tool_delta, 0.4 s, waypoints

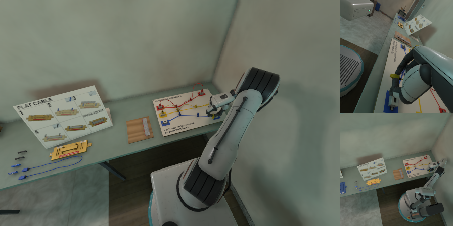R 307 720 540, -16 98 -10, -98 -17 -12, 1, tips 25 51 154, 26 82 156, 9 64 88, -15 62 78, -32 60 71. Base. Camera 1580, 0 78 62, 100 0 0

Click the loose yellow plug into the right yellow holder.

R459494474500449491499t503523488i504478487m500500501r500500500l501499500 B500500500
